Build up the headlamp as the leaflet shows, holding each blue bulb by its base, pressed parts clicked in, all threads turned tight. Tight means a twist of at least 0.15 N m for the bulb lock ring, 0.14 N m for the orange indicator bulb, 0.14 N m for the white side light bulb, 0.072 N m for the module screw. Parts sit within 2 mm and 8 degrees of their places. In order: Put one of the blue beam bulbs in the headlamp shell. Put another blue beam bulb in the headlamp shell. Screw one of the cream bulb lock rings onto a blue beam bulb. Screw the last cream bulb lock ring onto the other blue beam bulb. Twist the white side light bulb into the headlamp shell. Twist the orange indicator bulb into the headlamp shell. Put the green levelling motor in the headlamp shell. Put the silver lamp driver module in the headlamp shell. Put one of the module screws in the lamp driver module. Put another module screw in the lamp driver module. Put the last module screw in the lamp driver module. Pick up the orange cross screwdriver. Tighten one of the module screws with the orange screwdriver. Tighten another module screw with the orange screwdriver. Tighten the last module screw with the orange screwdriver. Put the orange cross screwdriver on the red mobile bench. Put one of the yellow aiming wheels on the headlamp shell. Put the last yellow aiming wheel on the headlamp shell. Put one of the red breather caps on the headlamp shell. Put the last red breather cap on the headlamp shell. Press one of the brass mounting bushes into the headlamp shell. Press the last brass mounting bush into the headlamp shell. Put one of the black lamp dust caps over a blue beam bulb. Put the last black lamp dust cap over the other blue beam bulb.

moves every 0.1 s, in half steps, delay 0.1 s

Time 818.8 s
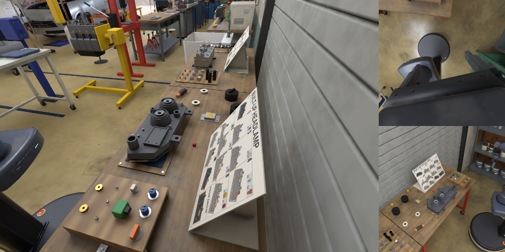C538 R368555312500600500513500401110e306485367

hold
B501502499
B505506497
B510512494
B515519491
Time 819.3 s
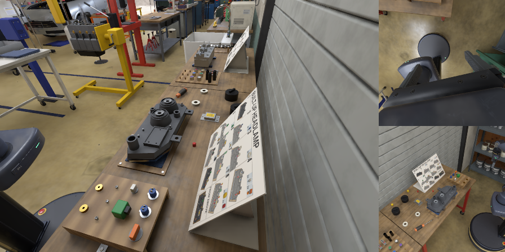C538 R369555314500600500512500401110e307485370

B519525489
B524530486
B528534483
B532539481
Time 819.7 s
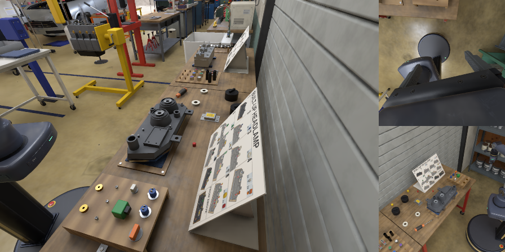C538 R375555325500600500508500400110e317485383

B535543479
B538546478
B540549476
B542552475
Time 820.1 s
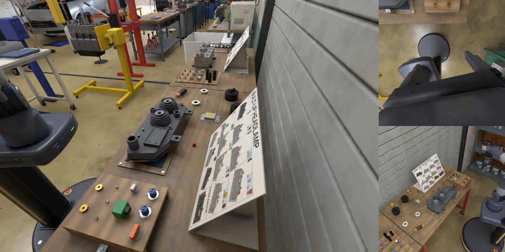C538 R387555341500600500501500400110e332485404

B544554474
B545555474
B545555473
B544553474
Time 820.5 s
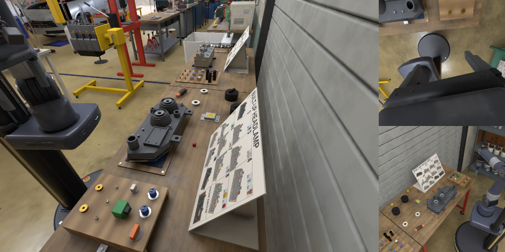C538 R403555360500600500493500400110e353485427

B543551475
B541550476
B539548477
B536545478
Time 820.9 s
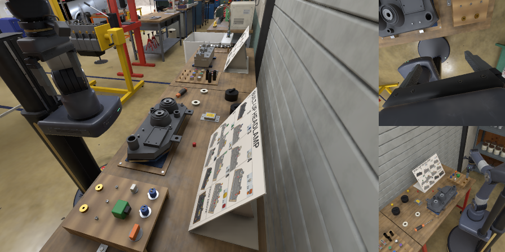C538 R418554377500600500485500401110e374485447

B533540480
B530536482
B525531485
B520526488
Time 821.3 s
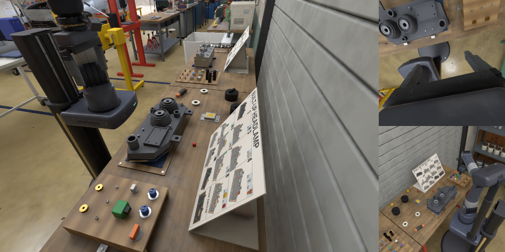C538 R431555388500600500480500402110e390485460

B516521490
B512516493
B507509496
hold
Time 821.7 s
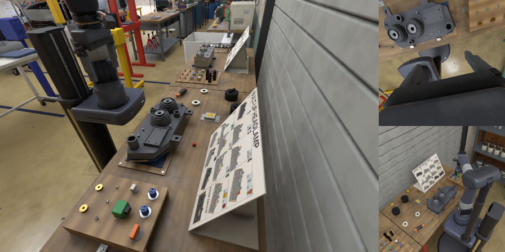C538 R436555392500600500478500403110e397485465

hold
hold
hold
R511514483500500500495
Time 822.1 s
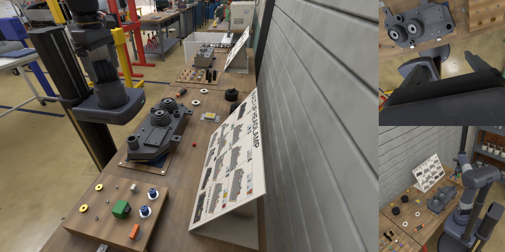C538 R436555392500600500478500403110e397485465

R522530461500500500485
R532546440
R542558426500502500486
R545564419
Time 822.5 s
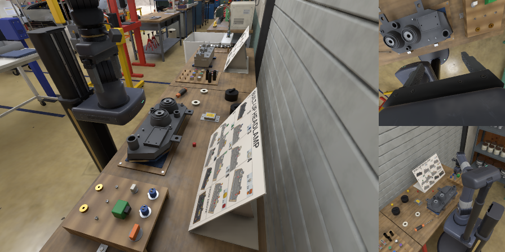C538 R442564380499600500477500403086e404485452

R550568412498500499487
R549566414498500499500
R546566415498502499487
R547568413
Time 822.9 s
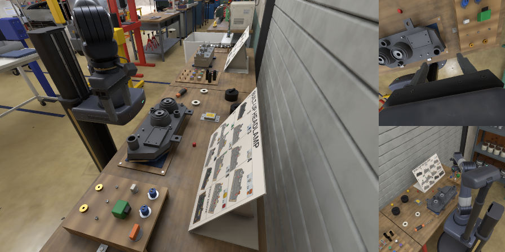C538 R453579361499600500476500403064e416490430

R546566415498502499487
R549568414
R550568412499500497488
R546566415
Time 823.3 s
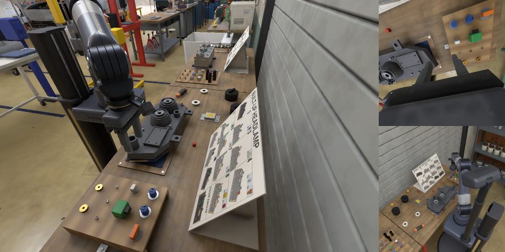C538 R464594342500600501476500403043e427502410

R541564422498502499494
R532568440
R522570459
R513558479
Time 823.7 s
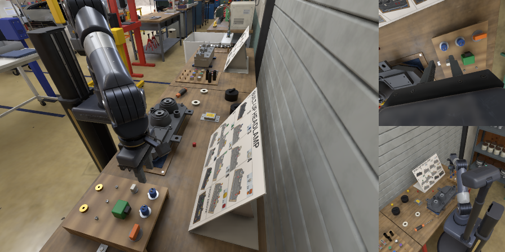C538 R472609328500600501475500403037e434517396

R505542493
R500524500
R497510501
hold
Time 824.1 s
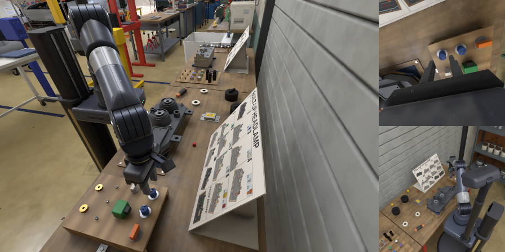C538 R472616327500600500475500403037e436520394

hold
R499498502
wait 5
R499496504
hold
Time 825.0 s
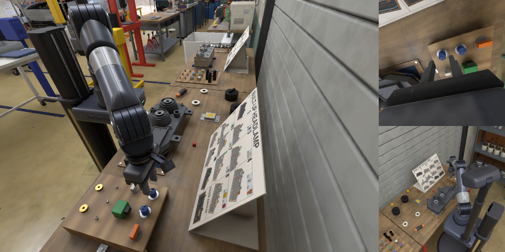C538 R472616327500600500475500403037e435520394

R497498501
hold
hold
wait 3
R503512499
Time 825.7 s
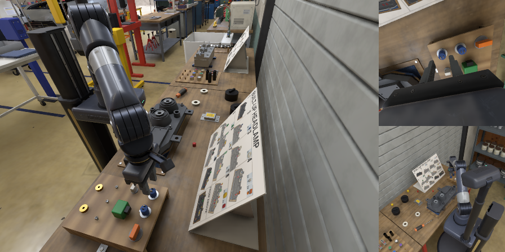C538 R472616327500600500475500403037e435520394

R506524496
R505532498
R500532500
R497530501
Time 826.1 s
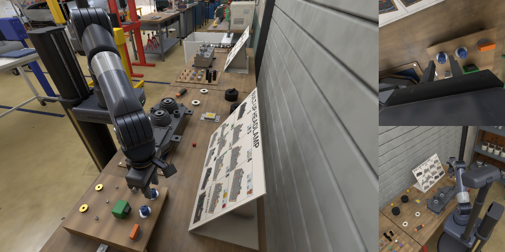C538 R473621327500600500475500403037e437524392

R497526501500500500463
R499516504
R499504502
hold
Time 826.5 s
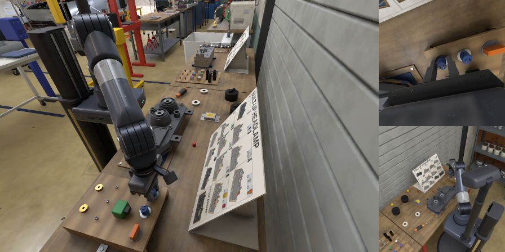C538 R473626327500600500475500403021e437525390

hold
hold
R499470502
R499442502
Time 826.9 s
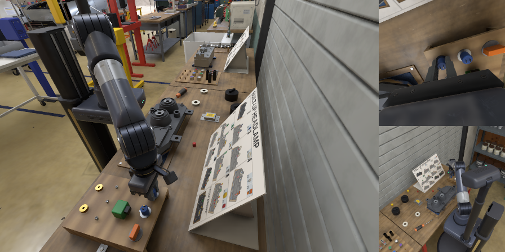C538 R473624327500600500475500403020e437524391

R499418502
R499410504
R499422513
R500444528
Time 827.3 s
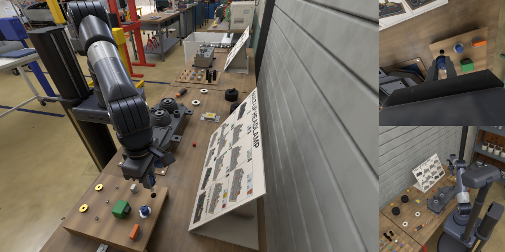C538 R473606328500600500475500403020e435517396

R500460560
R499470594
R500474616
R500474625
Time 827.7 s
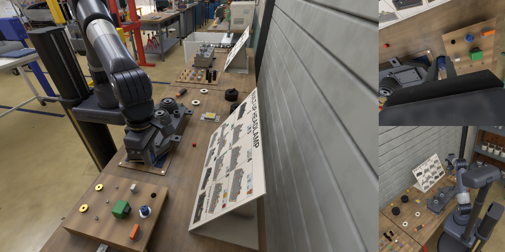C538 R473599346500600499475499403020e432504410

R501476629
R501478629
R502480627
R501480629
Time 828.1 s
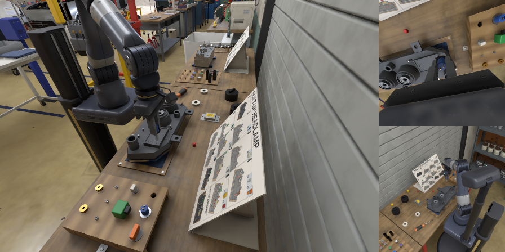C538 R473595374500600499475499403020e426493429

R500478627
R501478629
R502480627
R502480626
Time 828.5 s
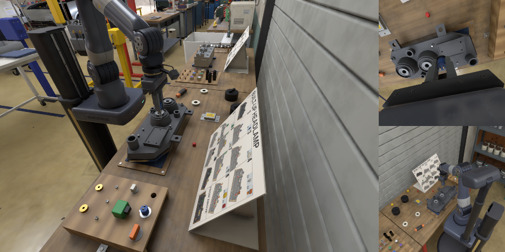C538 R473590402500600499475499403020e417487445

R502478627
R502478626
R503482619
R501488606
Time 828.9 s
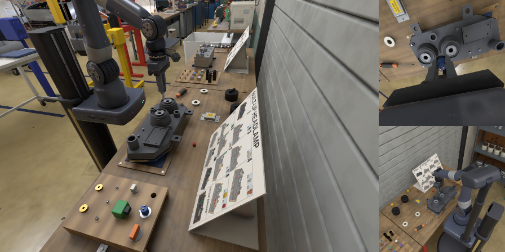C538 R473586429500600499475499403020e406485455

R501504580
R501524552
R502536527
R501540509
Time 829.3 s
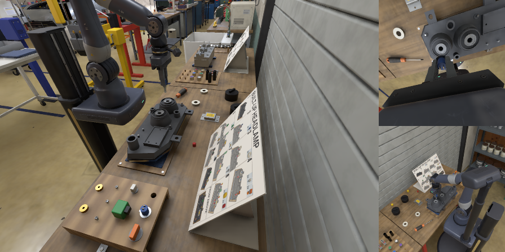C538 R473591442500600499475499403020e405485456

R502528501
R500514500
hold
hold
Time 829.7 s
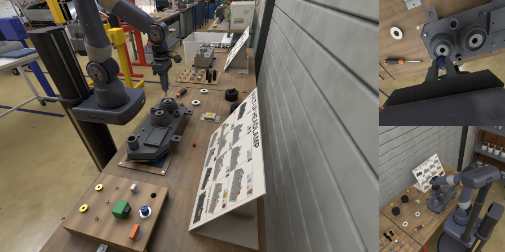C538 R473595442500600500475500403020e408485456

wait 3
R501500498
R501500496
hold
hold
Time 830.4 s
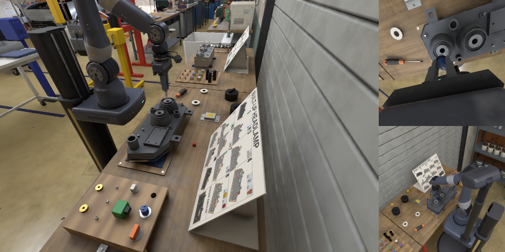C538 R474595442500600500475500403020e408485456

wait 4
R502518494
R506538491
R505548493
R501546498
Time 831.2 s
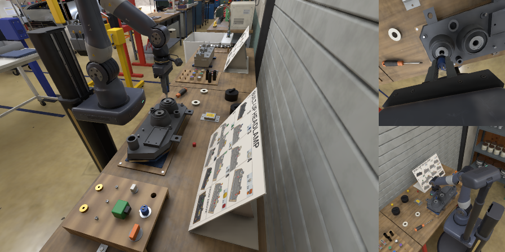C538 R474600441500600500475500403020e414486454

R500540500
R500530500
R498526499
R498520499
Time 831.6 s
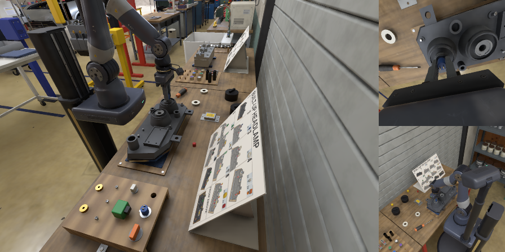C538 R474608441500600500475500403020e420487453

R501514498
hold
hold
R500502500
R500500500500500500510
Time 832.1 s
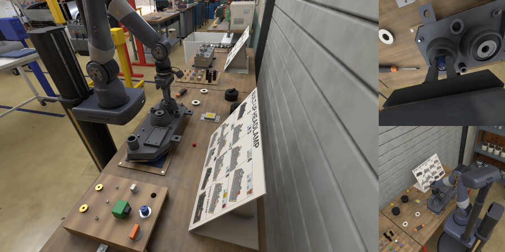C538 R474610441500600500475500403020e422487453

hold
hold
hold
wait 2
R499472497
